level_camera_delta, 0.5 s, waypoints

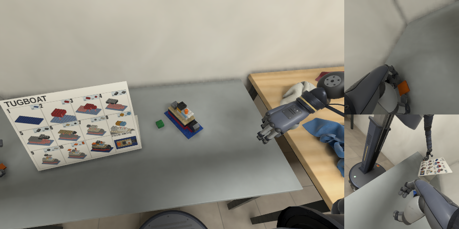R 343 493 279, 0 100 0, -95 0 -32, 43, tips 15 18 125, 24 75 125, 6 76 126, -10 40 66, -21 39 59. L -706 661 226, 0 100 0, 84 0 -53, 26, tips 16 -19 106, 16 -75 108, 6 -43 74, -10 -40 66, -21 -39 60. Base. Camera 665, 0 79 61, 100 0 0

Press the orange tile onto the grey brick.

R501500500500500500501t500499499i500500500m500500500r500499500l500500500 L502508500500501500499t500498500i500502500m500500500r500500500l500500500 B500500500
